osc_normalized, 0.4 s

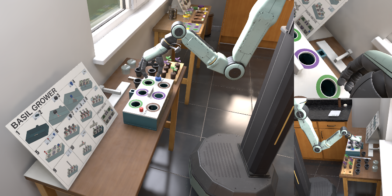R 572 -9 113, 1 1 -100, 100 8 1, 43, tips 19 24 149, 31 86 150, 8 87 150, -13 48 80. Base. Camera 539 1018 730, 5 -80 -60, -100 -5 -1

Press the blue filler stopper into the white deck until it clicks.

[-0.001, 0.000, -0.033, 0.000, 0.000, 0.000, 0.29, 0.005, 0.006, -0.002, 0.000, 0.000, 0.000, 0.000, 0.000, 0.000, 0.000, 0.000, 0.000, 0.000, 0.000, 0.000]
